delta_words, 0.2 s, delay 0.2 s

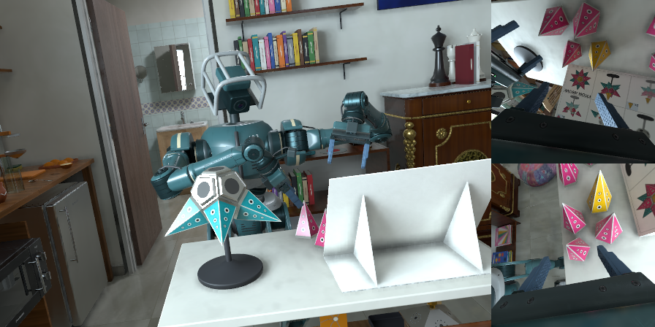R 108 378 1202, 52 83 20, 13 16 -98, 88. L 272 281 1186, -32 80 -51, 94 22 -25, 88. Base. Camera 512, -2 21 98, 99 12 0

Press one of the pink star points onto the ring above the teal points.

R right 22 down 78 away 9 tipaway 0 L right 0 B500500500
